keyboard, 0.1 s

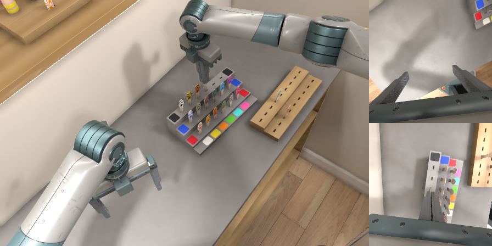R 0 803 729, 6 100 5, 71 0 -70, 1. L -190 739 293, 0 100 0, 88 0 48, 128. Base. Camera 952, -7 82 57, 100 8 0

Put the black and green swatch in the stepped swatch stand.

R> d1 f4 w1 k1 j1 x1
